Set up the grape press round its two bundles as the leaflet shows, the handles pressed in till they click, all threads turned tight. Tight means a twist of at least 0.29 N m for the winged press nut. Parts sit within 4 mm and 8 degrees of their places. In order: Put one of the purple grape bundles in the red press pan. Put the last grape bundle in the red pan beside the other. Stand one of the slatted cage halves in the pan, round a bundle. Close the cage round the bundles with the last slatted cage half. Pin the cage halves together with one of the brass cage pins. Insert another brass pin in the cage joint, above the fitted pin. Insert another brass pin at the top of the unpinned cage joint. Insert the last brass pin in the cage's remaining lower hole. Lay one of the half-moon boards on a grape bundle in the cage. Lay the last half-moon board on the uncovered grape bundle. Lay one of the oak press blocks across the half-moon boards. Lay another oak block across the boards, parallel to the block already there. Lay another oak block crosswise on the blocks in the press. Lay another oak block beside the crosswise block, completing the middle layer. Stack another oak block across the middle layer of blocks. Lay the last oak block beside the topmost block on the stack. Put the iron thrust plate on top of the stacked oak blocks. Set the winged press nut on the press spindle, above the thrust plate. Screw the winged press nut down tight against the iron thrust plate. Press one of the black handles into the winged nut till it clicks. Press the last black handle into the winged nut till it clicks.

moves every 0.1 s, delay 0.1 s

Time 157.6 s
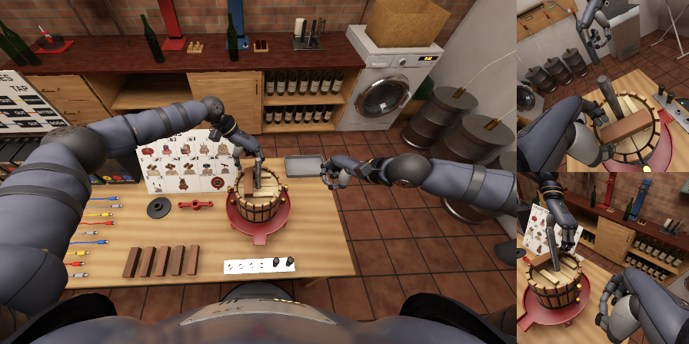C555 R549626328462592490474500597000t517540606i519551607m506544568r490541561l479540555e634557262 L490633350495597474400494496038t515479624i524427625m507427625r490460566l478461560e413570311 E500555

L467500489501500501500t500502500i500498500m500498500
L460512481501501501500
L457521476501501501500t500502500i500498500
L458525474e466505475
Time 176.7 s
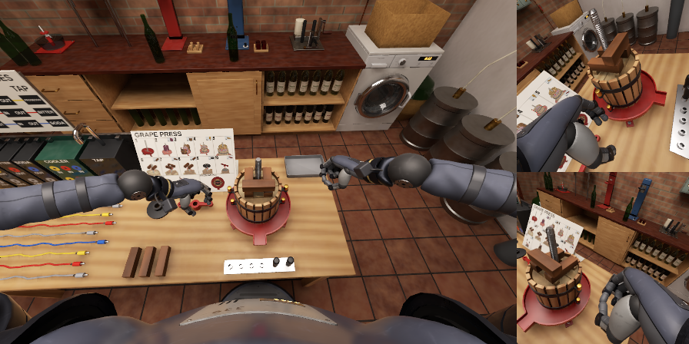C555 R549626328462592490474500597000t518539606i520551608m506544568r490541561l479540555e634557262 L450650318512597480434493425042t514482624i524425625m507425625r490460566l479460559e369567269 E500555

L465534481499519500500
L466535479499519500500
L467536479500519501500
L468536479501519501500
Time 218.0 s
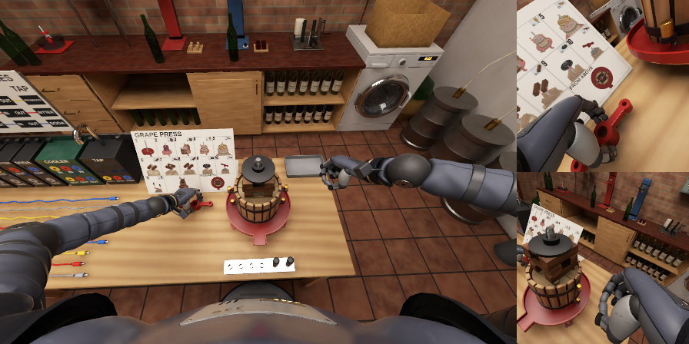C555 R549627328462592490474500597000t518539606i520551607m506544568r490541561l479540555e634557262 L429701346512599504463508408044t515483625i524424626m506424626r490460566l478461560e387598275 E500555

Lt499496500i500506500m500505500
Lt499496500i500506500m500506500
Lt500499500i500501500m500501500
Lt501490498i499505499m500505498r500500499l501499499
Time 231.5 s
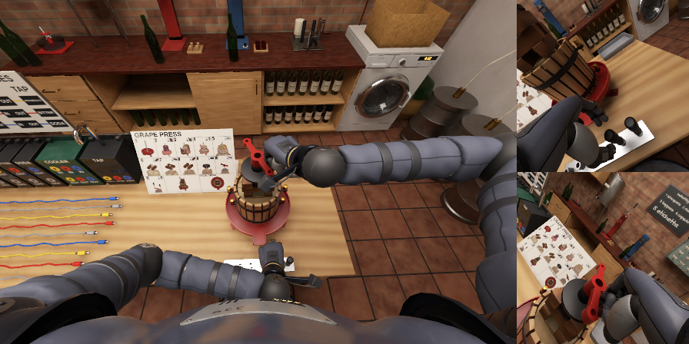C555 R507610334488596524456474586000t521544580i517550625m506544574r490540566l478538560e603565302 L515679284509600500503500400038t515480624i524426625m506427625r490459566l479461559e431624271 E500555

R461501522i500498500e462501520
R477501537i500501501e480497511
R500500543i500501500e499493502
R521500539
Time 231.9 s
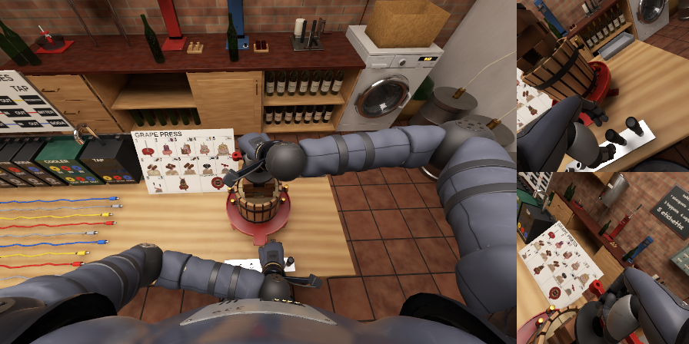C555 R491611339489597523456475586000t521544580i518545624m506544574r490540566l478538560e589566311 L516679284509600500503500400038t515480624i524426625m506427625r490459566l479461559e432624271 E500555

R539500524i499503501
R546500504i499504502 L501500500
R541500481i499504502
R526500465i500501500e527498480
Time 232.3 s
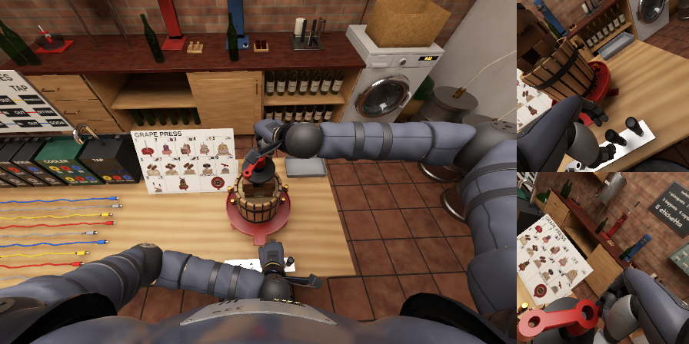C555 R504611349489597523456474586000t521544580i517548625m506544574r490540566l478538560e600563304 L515679284509600500503500400038t515480624i524426625m506427625r490459566l479461559e432624271 E500555

R505501457i500497499
R484501460i500497499
R465501473
R456501493e456508527
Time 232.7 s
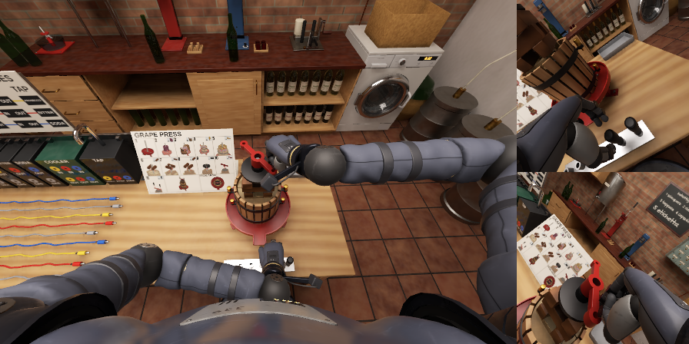C555 R507611334488596523456474586000t521544580i517548624m506544574r490540566l478538560e605566301 L515679284509600500503500400038t515480624i524426625m506427625r490459566l479461559e431624271 E500555

R457501514e458502524
R469501531e470497516
R490500542
R512500542
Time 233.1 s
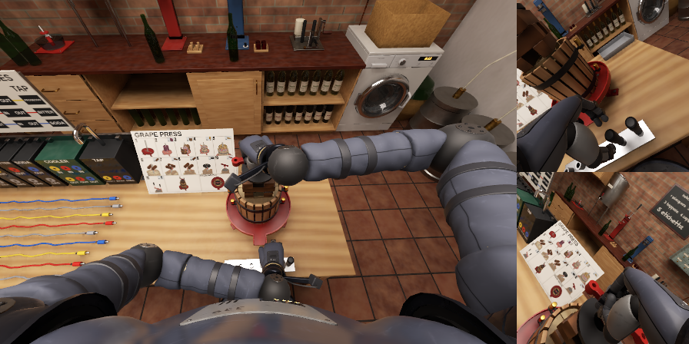C555 R492611335488597523456474586000t521544580i518545624m506544574r490540566l478538560e589567310 L515679284509600500503500400038t515480624i524426625m506427625r490459566l479461559e432624271 E500555

R533500531
R544500513i499503501
R544500491e542495475
R533501471i499503501e534496477
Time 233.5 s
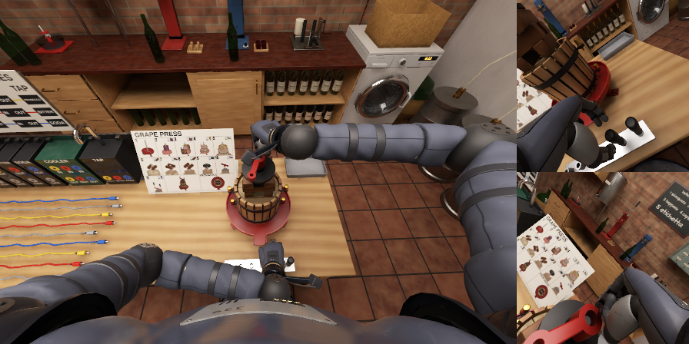C555 R502611350489597523456474586000t521544580i517547624m506544574r490540566l478538560e598565305 L515679284509600500503500400038t515480624i524426625m506427625r490459566l479461559e432624271 E500555

R514501459e518502486
R493501457e498507500
R472501466i500497499
R459501483
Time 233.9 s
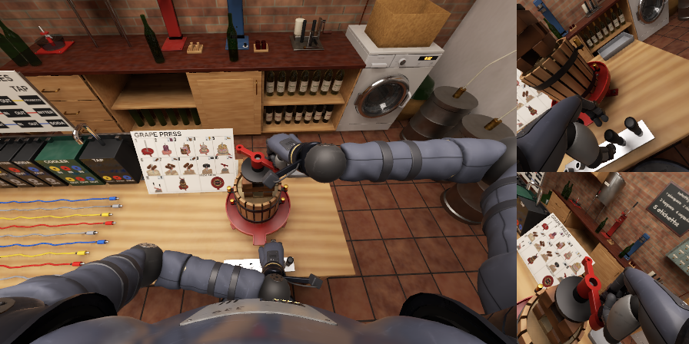C555 R508612335488596523456474586000t521544580i517551626m506544574r490540566l478538560e606566300 L515679284509600500503500400038t515480624i524426625m506427625r490459566l479461559e431624271 E500555

R455501505i500497499
R463501525i500498499
R481501538i500499500e481493511
R502500543i500499500
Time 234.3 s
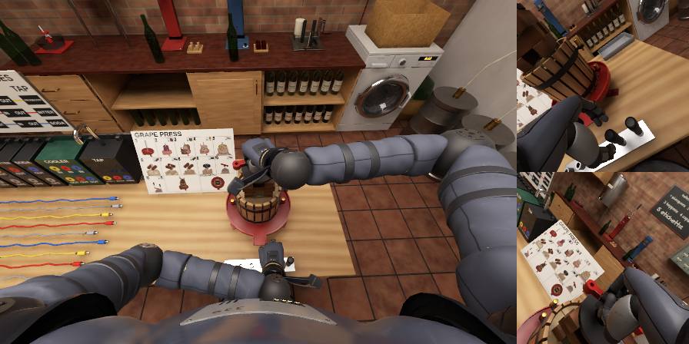C555 R492612336489597523456474586000t521544580i517546624m506544574r490540566l478538560e590570309 L515679284509600500503500400038t515480624i524426625m506427625r490459566l479461559e432624271 E500555

R525500537
R533500525i499503501
R522499512
R507500503
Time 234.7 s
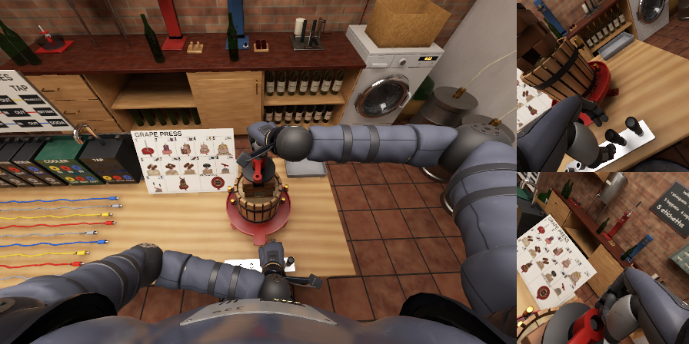C555 R498613351489597523456475586000t521544580i518546624m506544574r490540566l478538560e595566307 L515679284509600500503500400038t515480624i524426625m506427625r490459566l479461559e432624271 E500555

hold
R498500500
hold
hold
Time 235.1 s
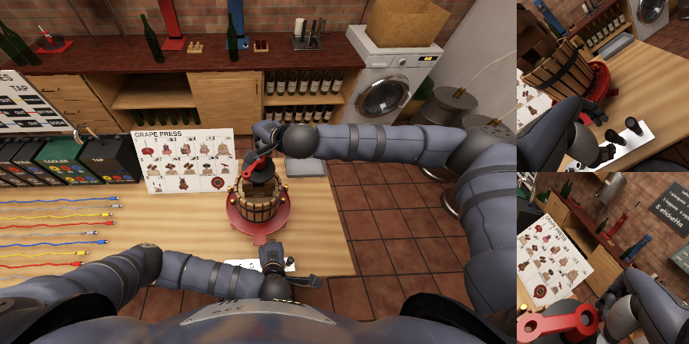C555 R500612351488597523456474586000t521544580i517547624m506544574r490540566l478538560e597566306 L515679284509600500503500400038t515480624i524426625m506427625r490459566l479461559e432624271 E500555

R506500499
R512500498
R514500496
R514500495e514495492
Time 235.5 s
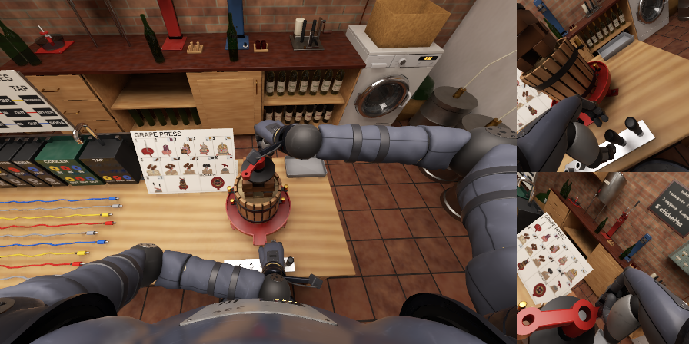C555 R502612351488597523456474586000t521544580i517547624m506544574r490540566l478538560e599566305 L515679284509600500503500400038t515480624i524426625m506427625r490459566l479461559e432624271 E500555

R514500493
R513500491i500501500
R511501488
R509500487
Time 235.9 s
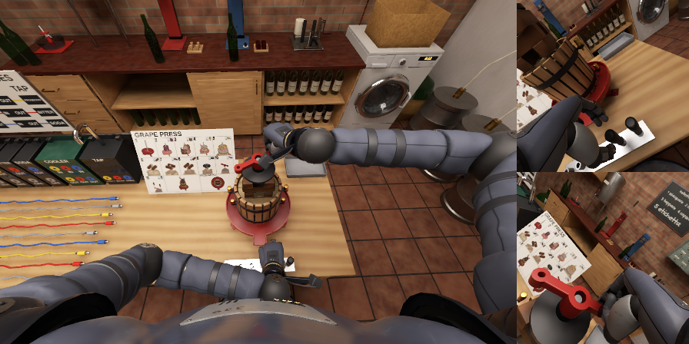C555 R508613348488597523456474586000t521544580i517547624m506544574r490540566l478538560e604565301 L515679284509600500503500400038t515480624i524426625m506427625r490459566l479461559e432624271 E500555

R507500486i500502501
R505500485
R503500488
Ri500496499
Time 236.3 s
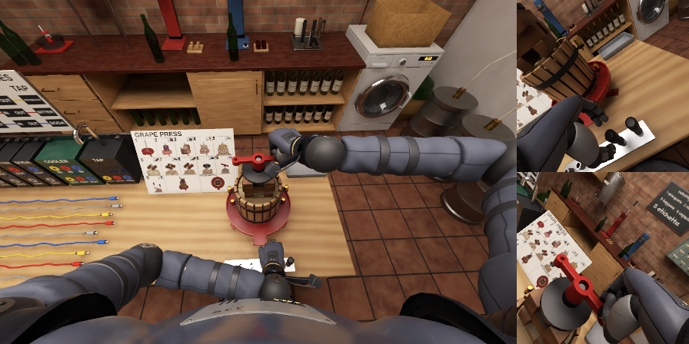C555 R511613343488597523456474586000t521544580i517553626m506544574r490540566l478538560e608565298 L515679284509600500503500400038t515480624i524426625m506427625r490459566l479461559e432624271 E500555

Ri500495499
hold
Ri501493498
R498500502i501492498 L500503499
R496499508i501491497 L500507499
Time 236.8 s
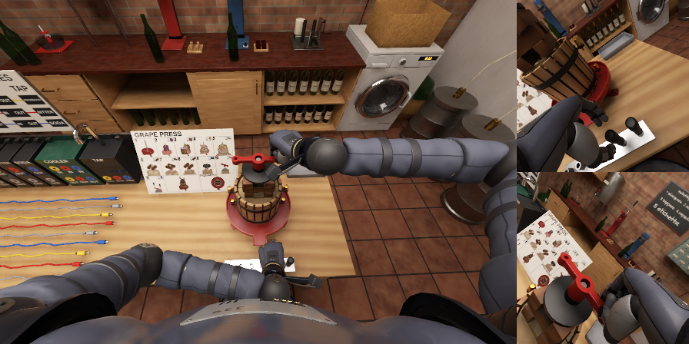C555 R511613342488597523456474586000t521544580i516554626m506544574r490540566l478538560e608566298 L515679284509600500503500400038t515480624i524426625m506427625r490459566l479461559e432624271 E500555

R495494514i502490497 L500511499
R497489518i501492497 L500515500500499500500t500498500i500502500m500503500
R507483516499500501500i500499500e505485499 L500515500t500496500i500505500m500505500
R520479511497501502500i499503501e517479490 L500511500m500505500
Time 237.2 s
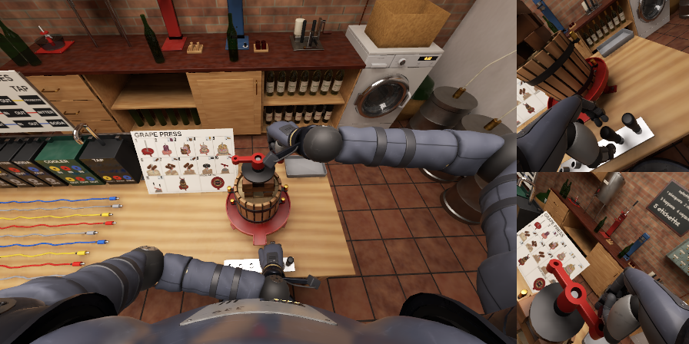C555 R510610348488597523456474586000t521544580i518543623m506544574r490540566l478538560e606564300 L515685284509600500504500400036t515479624i524427625m506429625r490459566l479461559e432625270 E500555

R533484499493502505500i499504501 Lt500496500i500505500m500505500
R543494487489503508500 L501501499i500505500m500505500
R548501480486504509500i500502501 L501500499t500497500i500505500m500505500
R549504478485505510500 Lt500497500i500505500m500505500
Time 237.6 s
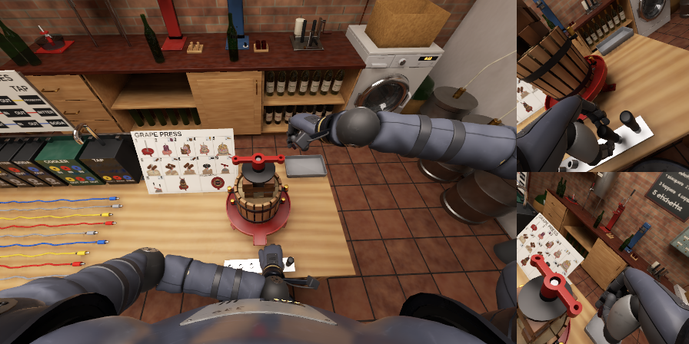C555 R525605346481597511461482590000t521544580i517547624m506544574r490540566l478538560e617558291 L515687284509600500504500400025t515475624i524434625m506435625r490459566l479461559e433625269 E500555

R546505479485505510500 Lt500497500i500505500m500505500
R541505481486504509500 Lt500496500i500505500m500505500
R531504485489503506500 Lt500501500i500505500m500500499
R520503491493502504500 Li500505500
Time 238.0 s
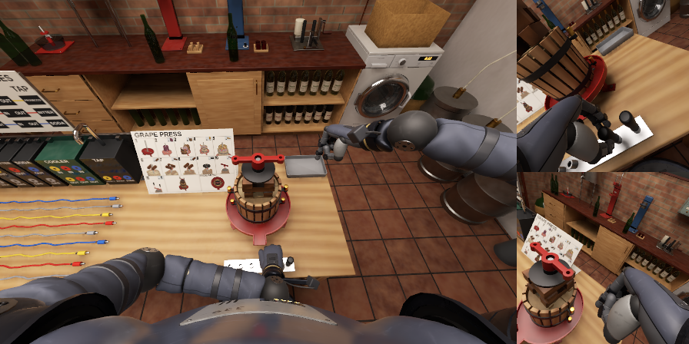C555 R544606337467594493469496595000t521544580i517548625m506544574r490540566l478538560e631555270 L515687284509600500504500400019t515473624i524440626m506439626r490459566l479461559e433625269 E500555

R510502496 Lt500491498i499503499m500505498
Lt501481495i498505497m500510497r500500497l500500498
R500500500499500500500 Lm500508497
Lt502482495i499508497m499509496r500500497l501500497
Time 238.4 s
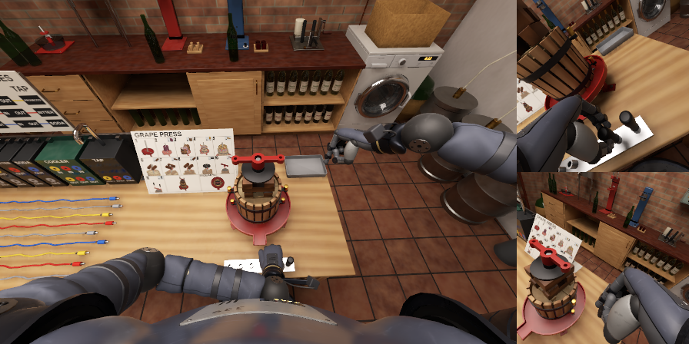C555 R548607335465593489470500596000t521544580i517548625m506544574r490540566l478538560e633554264 L515687284509600500504500400016t515472624i523441625m507440625r490459564l479461558e433625269 E500555

Lt502482495m499510496r500500497
Ll501499498
Rt500500505i499506502m500500502 Lr500500497l500500498
Rt498495524i499521504m499503517
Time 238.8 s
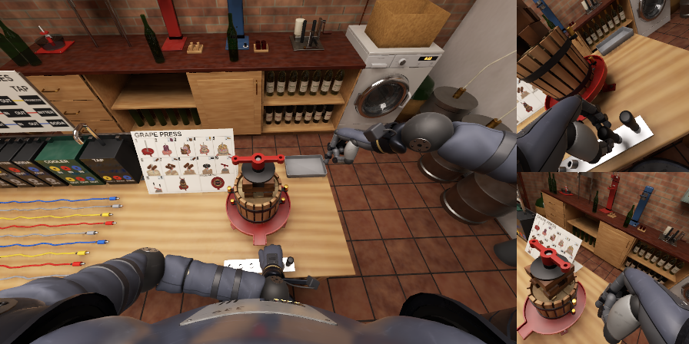C555 R548607335464593489471500596000t521544581i517548625m506544574r490540566l478538560e633554264 L515687284509600500504500400016t515471624i524441625m506440625r490459561l479460555e433625269 E500555

Rt496473541i502542503m498522541 Lr500499497l500500498
Rt495449535i506549498m500544544l500501500
Rt496453518i505533497m501553531l501501500
Rt498470502i504514497m502539511 Lr500499498l500499498
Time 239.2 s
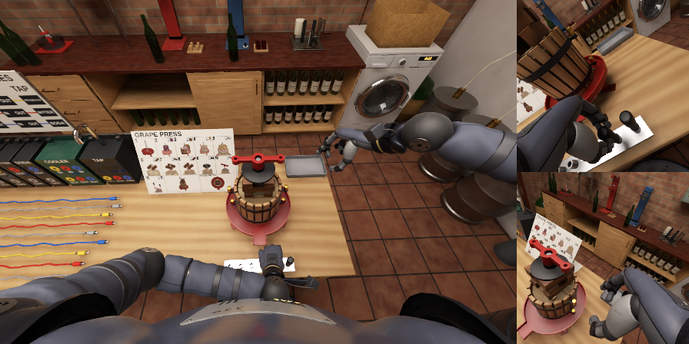C555 R548607335464593489471500596061t516508625i520593628m505575621r490540566l478539560e633554264 L515687284509600500504500400016t515471624i524441625m506440625r490459558l479460553e433625269 E500555

Rt499488498i502509497m501521501
Ri502506498m500509499
Rm500504499
Rt500508501i500489501m500492500 L500497500
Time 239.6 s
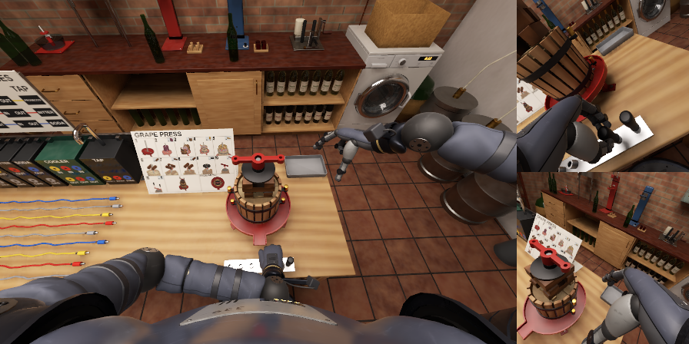C555 R548607335464593489470500596096t515488623i524605624m506605626r490540566l479539560e633554264 L515687284509600500504500400016t515471624i524441625m506440625r490458556l478459551e433625269 E500555

Rt500511501i500484501m500489499 L500491500t502481494i498509497m499511495r499499499l500499500e499498505
Rt500513501m500489500 L496481502t502480494e495496508
Rt500512500i500489500m500488500 L491469506501501500500m500512495e488494510
Rt500512500i500488500m500488500 L483464512500502500500e479490513
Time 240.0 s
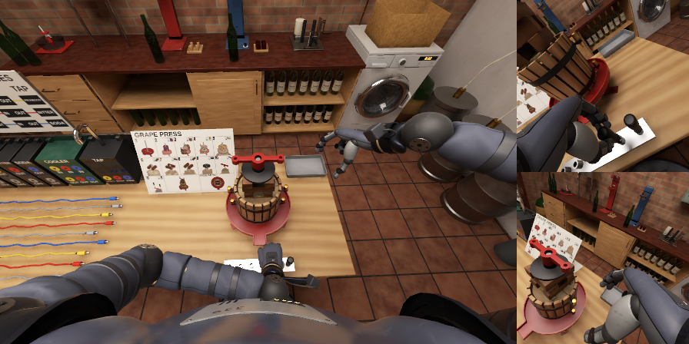C555 R548607335464593489470500596076t515501625i524590625m506594625r490540566l479539560e633554264 L514681285509600500504500400015t516471624i524441625m505440625r490457556l478458551e432624271 E500555

Rt500512500i500488500m500488500 L472467517500503500500t501478493i498510496m500512494e468484516
Rt500511500i500490500m500488500 L464471522500503500500t501476492i498511496m499513494e460479516
R499500500t500510500i500495500m500493500 L460475525500503500500t502475491m499514493e456476513
Rt500503500i500497500m500495500 L459477526500504500500e454473511
